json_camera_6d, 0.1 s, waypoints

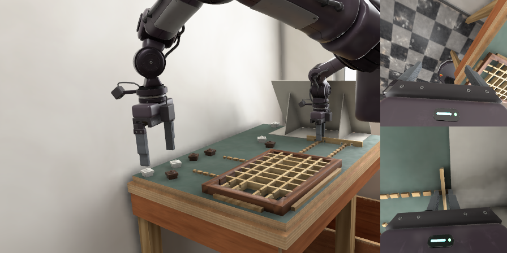R 575 48 1480, 8 97 21, 67 -21 71, 22. L -74 60 784, 8 97 22, 41 -23 88, 110. Base. Camera 462, -8 -97 -22
{"right": {"position": [0.575, 0.048, 1.480], "rotation": [-0.736, -0.090, 0.671, 0.673, -0.210, 0.709], "gripper": 0.022}, "left": {"position": [-0.074, 0.060, 0.784], "rotation": [-0.910, -0.018, 0.414, 0.407, -0.230, 0.884], "gripper": 0.110}, "base": [0.000, 0.000, 0.000]}

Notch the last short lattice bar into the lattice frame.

{"right": {"position": [0.575, 0.047, 1.480], "rotation": [-0.739, -0.089, 0.668, 0.669, -0.207, 0.714], "gripper": 0.000}, "left": {"position": [-0.075, 0.061, 0.783], "rotation": [-0.907, -0.020, 0.421, 0.414, -0.227, 0.881], "gripper": 0.110}, "base": [0.000, 0.000, 0.000]}
